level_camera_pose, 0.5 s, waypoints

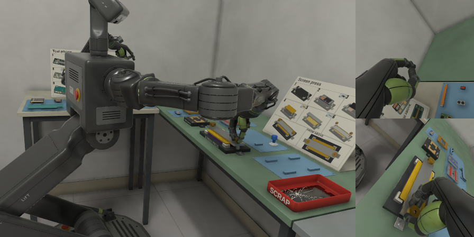R 250 350 987, 4 100 -1, -37 2 93, 17, tips 21 31 123, 22 61 123, 6 64 123, -10 40 63, -21 39 58. L -281 172 1600, 17 94 30, -49 34 -80, 0, tips 33 -78 94, 29 -110 121, 5 -40 64, -10 -37 59, -22 -38 55. Base. Camera 403, 2 28 96, 100 -8 0
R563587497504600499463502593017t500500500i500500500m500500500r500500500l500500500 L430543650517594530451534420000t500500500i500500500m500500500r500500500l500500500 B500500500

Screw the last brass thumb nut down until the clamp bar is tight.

R563587498504600499539499592000t495529488i499490497m500486496r500500496l500501496 Lt500500501 B500500501
